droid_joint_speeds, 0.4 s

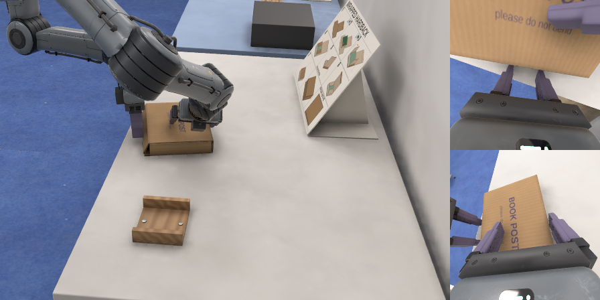R joints 40 56 -80 100 -29 11 -135, 398 -132 901, 10 77 -63, 96 -24 -14, 94. L joints -2 -2 -48 99 -31 -99 -115, 265 -78 873, 4 -1 -100, -24 -97 0, 47. Torso joints 548. Base. Camera -35 -1338 1577, 34 79 -51, 92 -38 4

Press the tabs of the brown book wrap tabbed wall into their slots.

[-0.02, 0.00, 0.00, 0.02, 0.02, -0.02, 0.00, 0.00, 0.02, -0.03, 0.03, -0.04, -0.01, -0.01, -0.03, 0.50, 0.000, 0.000, 0.000, 0.000]
